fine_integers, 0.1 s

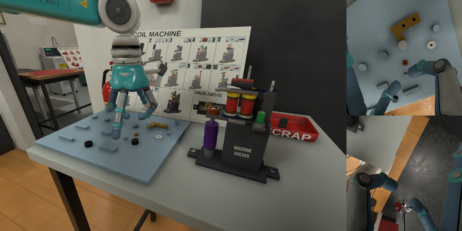R 404 -240 244, 0 -1 -100, -34 -94 1, 30, tips 0 -21 111, 94 0 111, 0 22 111, -93 0 111. L 443 249 54, -1 -1 -100, 27 -96 1, 20, tips 0 16 111, 96 0 108, 0 -17 111, -96 0 108. Base. Head 22 24. Camera 162 35 216, 85 34 -41, 37 -93 0
40355,-23975,24444,30897,-5366,-16,2983,0,-2146,11106,9368,0,11081,0,2176,11122,-9331,0,11113,44257,24892,5423,31025,4315,-132,1957,0,1643,11147,9606,0,10838,0,-1654,11062,-9645,0,10809,0,0,0,3842,4203

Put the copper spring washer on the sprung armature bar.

40349,-23979,24446,30896,-5365,-13,2977,0,-2171,11110,9678,0,10781,0,2186,11115,-9654,0,10800,44245,24855,3783,30966,4720,-144,1976,0,1639,11153,9549,0,10891,0,-1665,11056,-9650,0,10803,13,-1,5,3840,4196
